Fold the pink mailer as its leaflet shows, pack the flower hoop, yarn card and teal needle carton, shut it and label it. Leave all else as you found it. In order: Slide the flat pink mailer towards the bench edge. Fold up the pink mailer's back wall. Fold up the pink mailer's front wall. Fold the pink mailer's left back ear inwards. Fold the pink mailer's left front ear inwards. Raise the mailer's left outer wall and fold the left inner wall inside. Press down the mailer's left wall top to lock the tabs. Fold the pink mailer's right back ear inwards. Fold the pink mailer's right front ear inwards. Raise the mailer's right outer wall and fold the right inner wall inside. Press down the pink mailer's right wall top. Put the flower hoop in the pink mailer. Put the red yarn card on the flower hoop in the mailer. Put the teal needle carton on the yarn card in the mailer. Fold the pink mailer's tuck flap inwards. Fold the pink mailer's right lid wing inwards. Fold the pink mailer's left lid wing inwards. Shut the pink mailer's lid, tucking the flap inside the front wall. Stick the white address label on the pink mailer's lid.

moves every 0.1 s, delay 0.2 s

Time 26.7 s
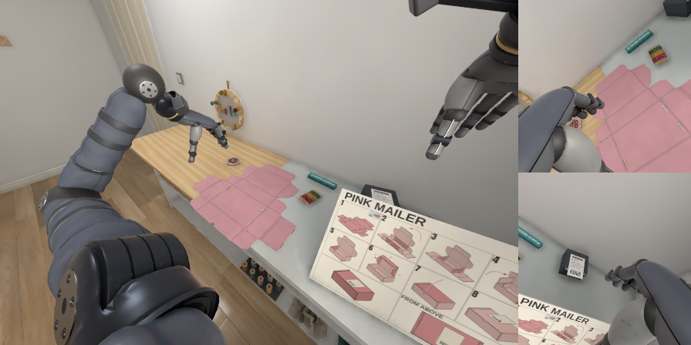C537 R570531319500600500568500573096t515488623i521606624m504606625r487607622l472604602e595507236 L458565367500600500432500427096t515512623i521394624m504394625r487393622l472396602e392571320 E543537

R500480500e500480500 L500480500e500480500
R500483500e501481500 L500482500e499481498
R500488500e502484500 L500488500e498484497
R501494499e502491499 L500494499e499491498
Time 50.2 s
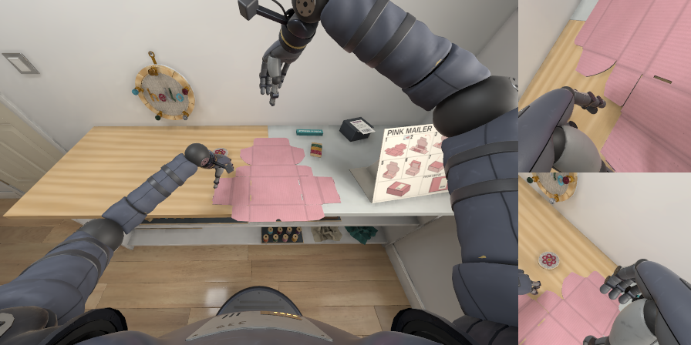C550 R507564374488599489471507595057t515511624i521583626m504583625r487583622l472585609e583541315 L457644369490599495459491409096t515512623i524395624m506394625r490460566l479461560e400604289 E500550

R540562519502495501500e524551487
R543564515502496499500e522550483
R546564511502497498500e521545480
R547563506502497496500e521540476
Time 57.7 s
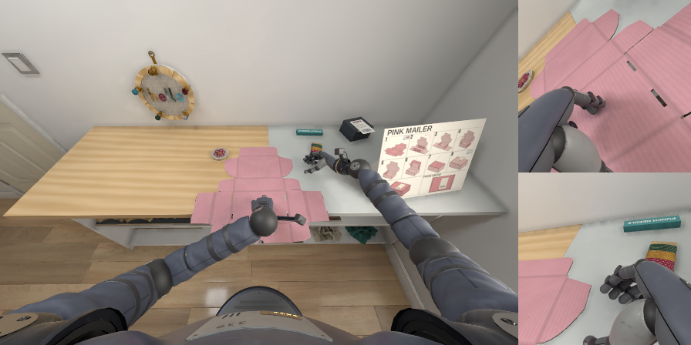C550 R550646387424565510512500599057t515511624i521583625m504583625r487583622l472585609e597608280 L503654327500600505499505400096t515512623i524394624m506394625r490460566l479461560e429627271 E500550

R499503503500499501500 L500508497514500500500
R499503503500499502500 L499508498514500500500
R499503504500499502500 L499508499514500501500
R499503504500499501500 L499508499514500501500
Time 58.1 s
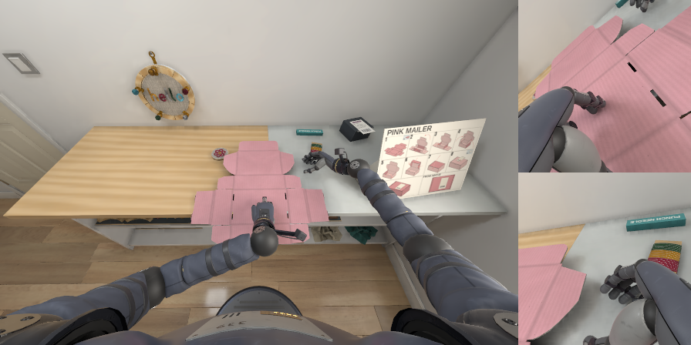C550 R549647388423563508510500599057t515511624i521583625m504583625r487583622l472585609e595608282 L503656327500596527499527404096t515513623i524394624m506394625r490460566l479461560e426628266 E500550

R499503504500499501500 L499508499513501500500t501498501m501499501e493500495
R500502503500499501500 L499507500508501500500
hold
hold
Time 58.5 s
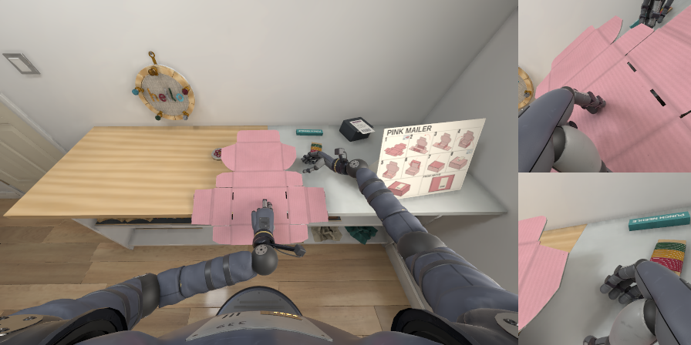C550 R549648389421561507508500600057t515511624i521583625m504583625r487583622l472585609e593609284 L503657327500590544498544410096t515513623i524394624m506393625r490460566l479461560e424629264 E500550

hold
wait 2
R501503502
hold
hold
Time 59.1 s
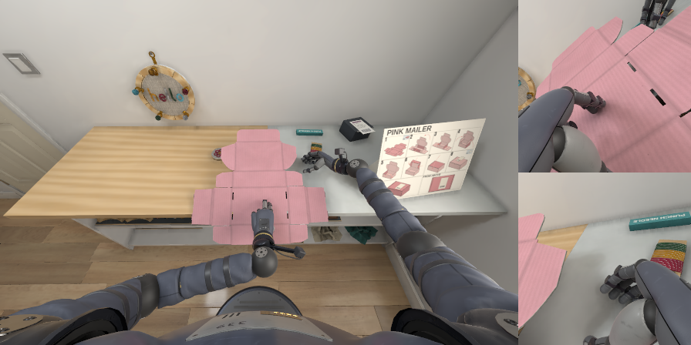C550 R549648390421562507508500600057t515511624i521583625m504583625r487583622l472585609e592609284 L503657327500590544498544410096t515512623i524394624m506393625r490460566l479461560e424629264 E500550

hold
R487500499500498504500
R475499498500496507500 Lm502500500
R471500498500496508500
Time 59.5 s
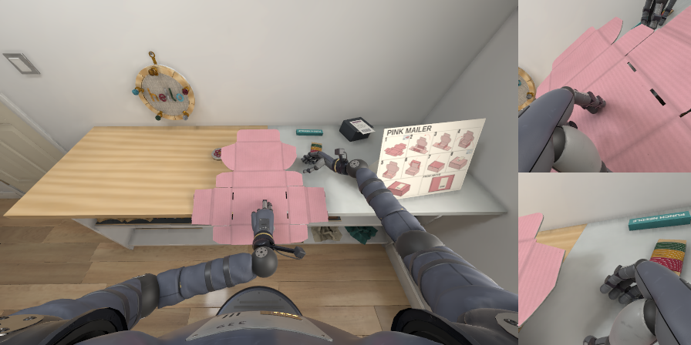C550 R545648389419558505506500600057t515511624i521583625m504583625r487583622l472585609e591609284 L503657327499590544498544410096t515513623i524394624m506393625r490460566l479461560e423629264 E500550

R472499498500496508500
R474499498500496508500
R477498499500496508500 Lt500498501
R478498500500495508500
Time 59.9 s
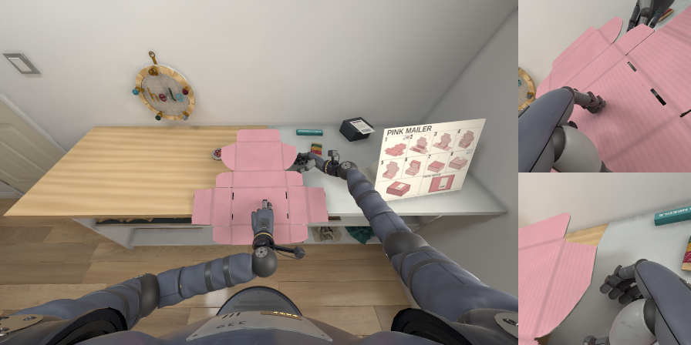C550 R533647387412548500500500600057t515511624i521583625m504583625r487583622l472585609e584612285 L503657327499590544498544410096t516513623i524394624m507393625r490460566l479461560e424629264 E500550

R479497500500495508500 L500504502499500500500t499498501m501501501
R479498500499495508500 L500503503494500500500
R480498499499495508500 L500501503489500500500
R486497498500496506500 L500501504487500500500
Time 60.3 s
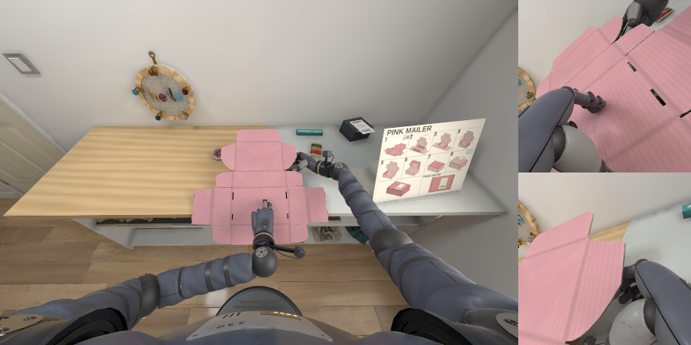C550 R525645387408538494493500600057t515511624i521583625m504583625r487583622l472585609e577613289 L503657327500591542499542409096t515512623i524394624m507393625r490460566l479461560e424629264 E500550

R493497497500497503500 L500501504486501500500
R495497496499497502500t502497500 L500502503486501500500t501498501
R495496495499497502500 L500503503485500500500t501499500
R494496495500498502500t504495500 L500504503484500500500t500501500
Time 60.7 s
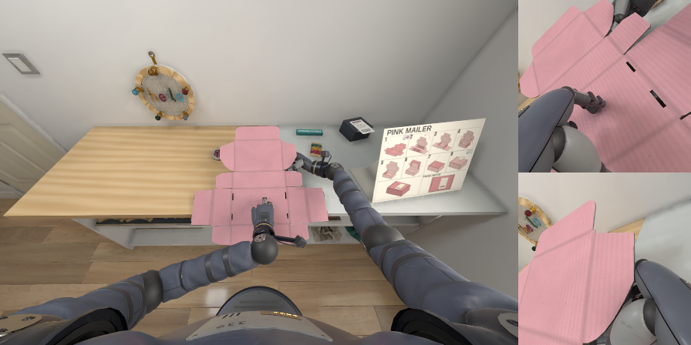C550 R521643385406532488487500599054t512514624i521583625m504583625r487583622l472585609e574613290 L503655327500597526499526403096t515511623i524394624m506394625r490460566l479461560e426628266 E500550

R494497495500498502500t505494500 L499505503484501500500
R494497495499498502500 L499506503484501500500t500501500m502501502e505496512
R495496495499497502500t506495500 L499506503484501500500
R494493489499496502500t507496501e508502494 L499507502488501500500
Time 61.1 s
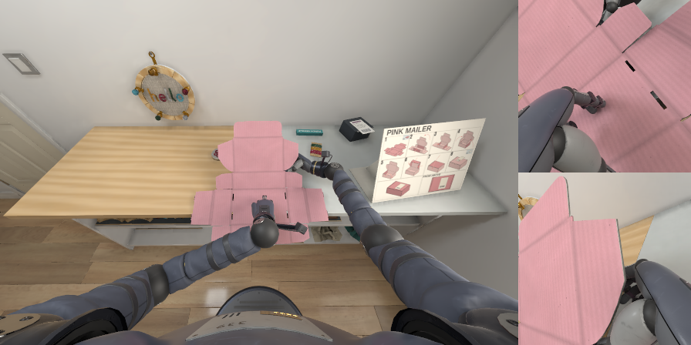C550 R519641383405528484483499599057t512511624i521583625m504583625r487583622l472585609e574613290 L503653327500600509500509400096t515512623i524394624m506393624r490460566l479461560e429627270 E500550

R494490483499495501500t507496501
R494491478499495500500t507497501 Lm503500502
R495494476499496500500
R498498475500498499500
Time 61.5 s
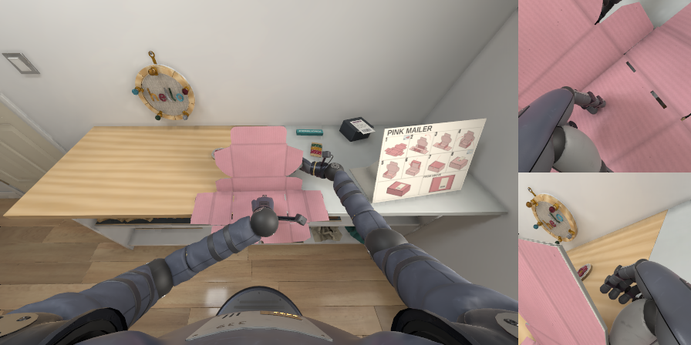C550 R516638375406526477476499597058t517510625i521583625m504583625r487583622l472585609e578615286 L503654327500600502499502400096t515512623i524394624m506394625r490460566l479461560e430627272 E500550

R499501476500499497500t502498499
R500504479500500496500t500498499
R500505482501500497500t499498499
R500506486501501498500t498497500
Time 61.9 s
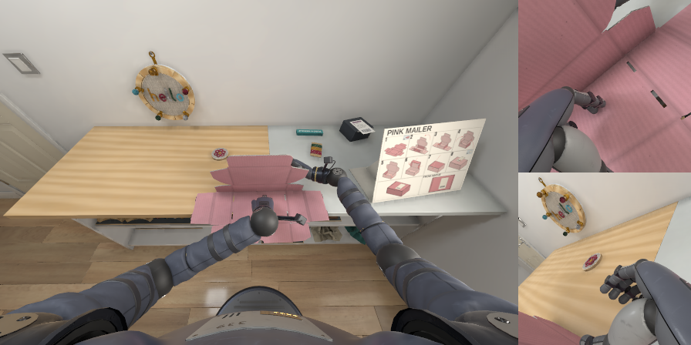C550 R516638365408530475474500597057t519511624i521583625m504583625r487583622l472585609e584618277 L503654328500600502499502400096t515512623i524394624m507394626r490460566l479461560e430627272 E500550

R501506489500502498500t498497500 Lm502501500
R501507490t497497500
R501507491500501499500t497497500
R501506493t496497500
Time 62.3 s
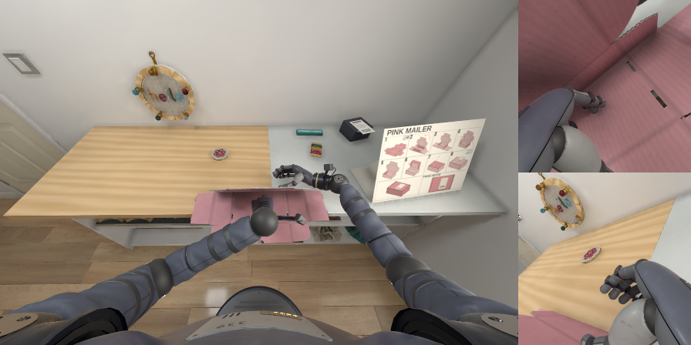C550 R516640359408533477476500597057t518511624i521583625m504583625r487583622l472585609e587620271 L503654328500600501499501400096t515512623i524394624m507393625r490460566l479461560e430627272 E500550

R501504495500501499500
Rt496496500
R501501502t495495500
R504496513500500501500t495494500
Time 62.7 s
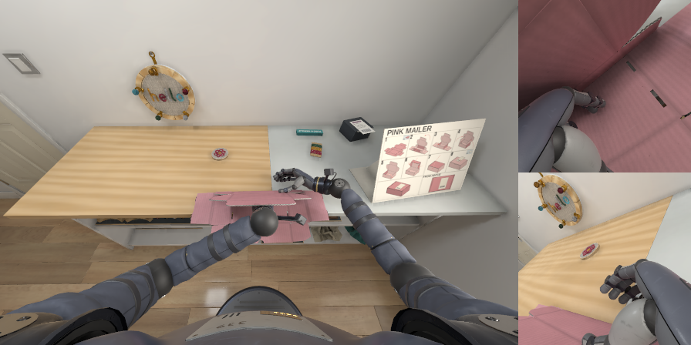C550 R516641357408534478477500597055t517513624i521583625m504583625r487583622l472585609e588620268 L503654327500600501499501400096t515512623i524394624m507393625r490460566l479461560e430627272 E500550

R509491525500500502500
R512489530500501502500t497497499 Lm501502501
R515491530500502501500
R518495528501504499500 Lm501502502
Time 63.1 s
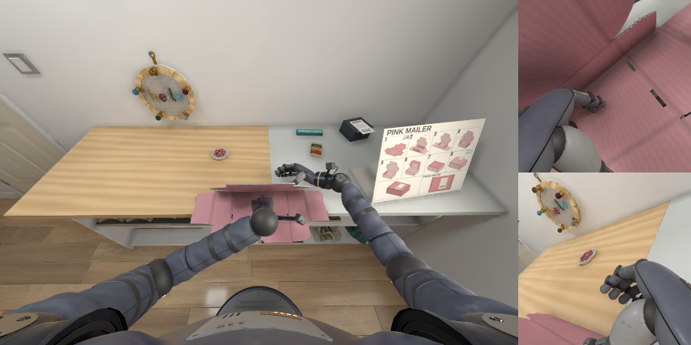C550 R519638366408532479478500597059t513509624i521583625m504583625r487583622l472585609e586618275 L503654327500600501499501400096t515512623i524394624m507393625r490460566l479461560e430627272 E500550

R521499525501506497500t500499500
R525502520500508496500t501500500e509492506
R529504517500509495500t502502500
R531505515501509494500
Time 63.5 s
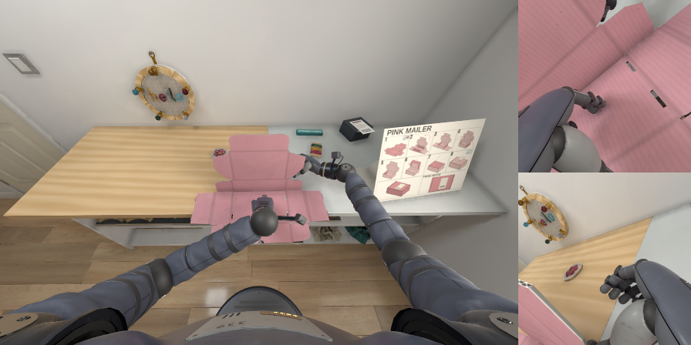C550 R528637377407535487486500599060t512508624i521583625m504583625r487583622l472585609e587614281 L503654328500600501499501400096t515512623i524394624m506393625r490460566l479461560e431627272 E500550

R532505513501509494500t502503500
R537504509500510492500
R540502505500511490500 Lm502503501
R526501502500507493500
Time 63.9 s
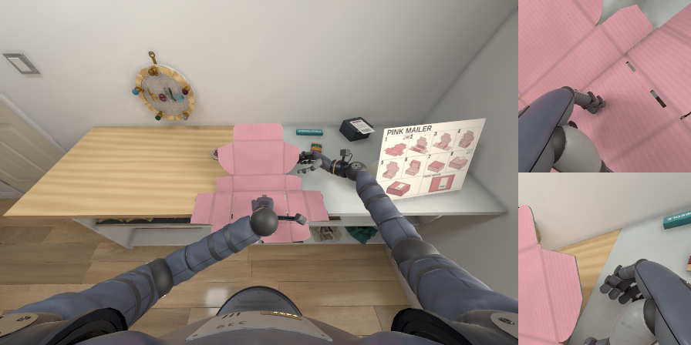C550 R543639382411545500500500600058t515510624i521583625m504583625r487583622l472585609e592612279 L503654327500600502499502400096t515512623i524394624m506393626r490460566l479461560e431627272 E500550

R508501501
hold
hold
R500501500
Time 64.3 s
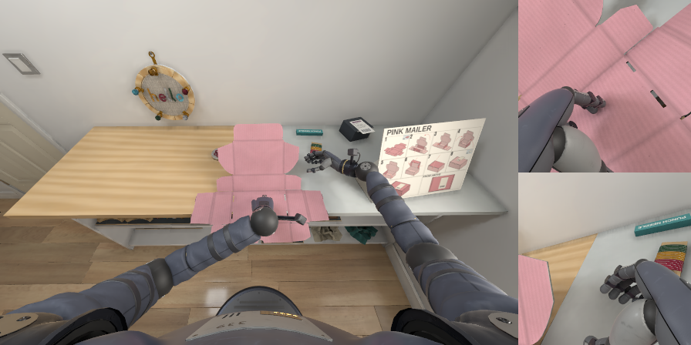C550 R550639383414550506506500600057t515511624i521583625m504583625r487583622l472585609e596610277 L503654328500600501499501400096t515512623i524394624m506394625r490460566l479461560e430627272 E500550

hold
R500500498502499497500t500492500i500508500m500508500r500508500l500505500 L499500496
R500499493507496492500t500484500i500516500m500516500r500516500l500512497 L497489492497501500500
R500499488510493488500t500478499i500520499m500522500r500522500l500515494 L494487486503502500500
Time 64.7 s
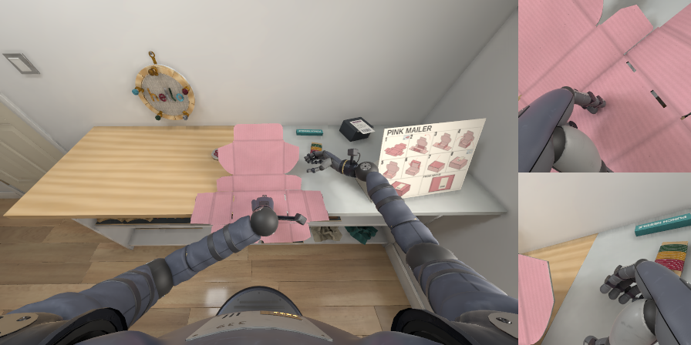C550 R550639382416553506505497600065t515507624i521587625m504587625r487588622l472589609e597610276 L503653326500600500499500400096t515512623i524394624m508395626r490460566l479461560e430627271 E500550

R500498486511493487500i500515499r500516499l500514493 L491495479511503499500m499499499
R499498485511493487500i500508499 L490504475515503499500
R498498485510492487500l499506497 L490507474516504499500m499498499
R499499486510492487500r500501500 L491508475516504499500e471499477
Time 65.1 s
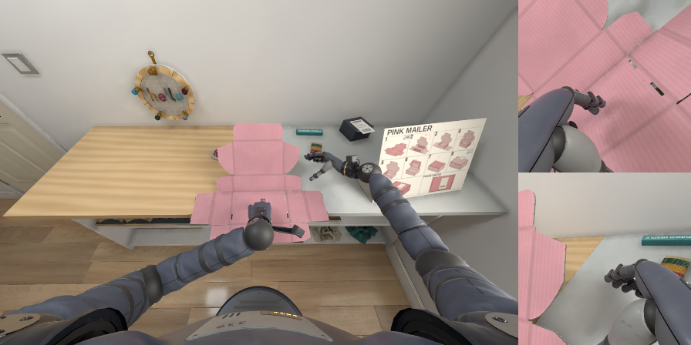C550 R550639376427568507491480598096t515488623i521606624m504606625r487607621l472603603e601610272 L499651318501599517495517402096t515512623i524394624m507395626r490460566l479461560e423628265 E500550

R499499487511493488500 L491508475516504499500m499499500e472497478
R500499487511493488500 L492507481517503498500e477497481
R499498486510493487500e512494490 L494506491517502498500
R499499486510493487500e512493490 L495505500517501498500
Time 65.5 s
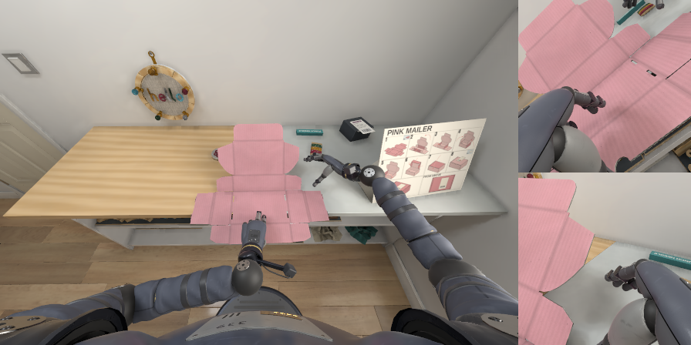C550 R551639371439578511478469592096t515487623i521606624m504606625r487608621l472605602e605609266 L496654310504592539490539408096t515512623i524394624m506394625r490460566l479461560e411627255 E500550

R500500486510492487500 L495505503517500498500
R499500486510492487500 L495506503517500498500
R499499486511493488500 L495506503517500498500
R499499485511493488500 L496504502513500499500
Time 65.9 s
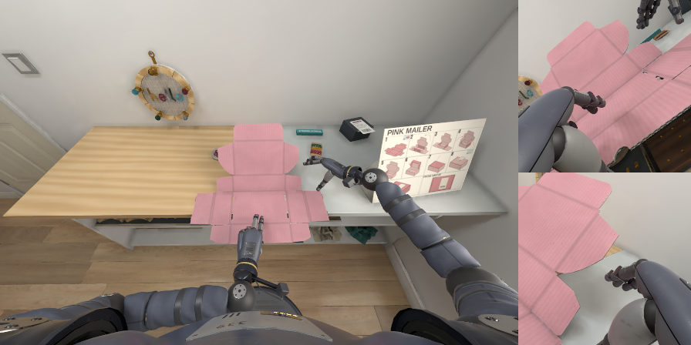C550 R551639364456587520458461582096t515487623i521606624m504606625r487608621l472605602e610606262 L493656311507577564491564424096t515512623i524394624m506394625r490460566l479461560e407626252 E500550

R499499486510493487500 L498502501506500499500
R499500486510492487500
R499500486511492487500
R499500486511493487500
